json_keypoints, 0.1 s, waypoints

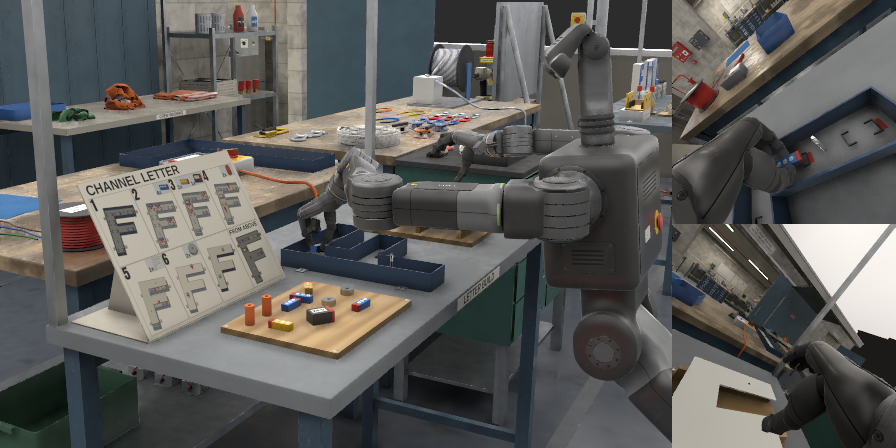R 490 -395 159, 60 -22 -77, 72 -26 64, 86, tips 15 -4 124, 21 98 125, 4 97 125, -12 98 122, -28 98 106. L 651 -7 17, 1 -3 -100, -100 -9 -1, 3, tips 16 -34 124, 16 -60 124, 6 -45 62, -10 -42 56, -22 -42 51. Base. Camera -293 1635 566, 46 -85 -25, -88 -48 1
{"right": {"points": [417.6, -369.1, 250.9, 451.4, -381.5, 124.7, 528.1, -409.3, 192.8], "thumb": [15.0, -3.8, 124.2], "index": [21.0, 97.6, 125.3], "middle": [4.1, 97.2, 125.3], "ring": [-12.4, 98.0, 121.6], "little": [-28.2, 98.0, 105.6]}, "left": {"points": [650.4, -3.6, 137.4, 639.8, -7.8, 17.4, 663.1, -5.7, 17.6], "thumb": [15.7, -34.0, 123.7], "index": [15.7, -59.9, 124.4], "middle": [6.4, -44.8, 62.4], "ring": [-10.4, -42.2, 56.1], "little": [-21.9, -41.5, 50.9]}, "base": [0.0, 0.0, 0.000]}

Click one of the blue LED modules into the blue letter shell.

{"right": {"points": [417.2, -368.5, 251.4, 450.9, -381.2, 125.3, 527.5, -408.8, 193.0], "thumb": [15.2, -4.1, 123.9], "index": [20.9, 97.4, 124.9], "middle": [4.1, 97.0, 125.3], "ring": [-12.5, 98.4, 121.7], "little": [-28.2, 97.8, 105.7]}, "left": {"points": [649.1, -4.6, 138.2, 639.7, -7.8, 18.2, 659.6, -5.6, 18.2], "thumb": [17.2, -45.8, 119.8], "index": [17.3, -48.2, 120.4], "middle": [6.4, -44.8, 62.3], "ring": [-10.6, -42.4, 55.9], "little": [-21.1, -40.7, 51.6]}, "base": [-0.5, -0.2, 0.000]}
